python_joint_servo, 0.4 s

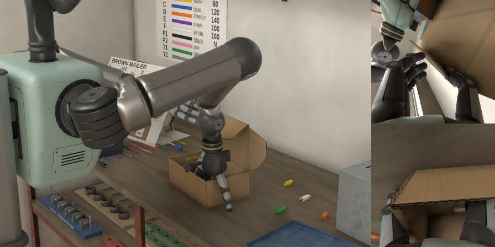R joints 109 14 -126 102 -55 8 91, 515 -62 866, 6 2 -100, 9 100 3, 126, tips 0 -75 145, 23 75 146, 0 74 147, -23 74 146. L joints 95 59 -115 107 6 22 9, 600 74 1060, 33 -92 -21, 87 38 -31, 26, tips 0 24 145, 23 -25 147, 0 -20 147, -23 -21 146. Torso joints 713. Base. Camera -498 -1326 1591, 56 77 -30, 81 -59 -1
right.servo_j([1.899, 0.247, -2.194, 1.775, -0.958, 0.148, 1.588])
right.gripper.move(0.126)
right.move_thumb(0.000, -0.075, 0.145)
right.move_index(0.023, 0.075, 0.146)
right.move_middle(0.000, 0.074, 0.147)
right.move_ring(-0.023, 0.074, 0.146)
left.servo_j([1.652, 1.031, -2.007, 1.870, 0.104, 0.387, 0.164])
left.gripper.move(0.026)
left.move_thumb(0.000, 0.024, 0.145)
left.move_index(0.023, -0.025, 0.147)
left.move_middle(0.000, -0.020, 0.147)
left.move_ring(-0.023, -0.021, 0.146)
torso.move(0.713)
base.move(0.000, 0.000, 0.000)

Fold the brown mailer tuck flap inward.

right.servo_j([1.889, 0.220, -2.204, 1.759, -0.971, 0.148, 1.588])
right.gripper.move(0.117)
right.move_thumb(0.000, -0.071, 0.147)
right.move_index(0.023, 0.062, 0.150)
right.move_middle(0.000, 0.072, 0.147)
right.move_ring(-0.023, 0.073, 0.147)
left.servo_j([1.657, 1.080, -1.961, 1.824, 0.039, 0.490, 0.392])
left.gripper.move(0.027)
left.move_thumb(0.000, 0.025, 0.145)
left.move_index(0.023, -0.025, 0.148)
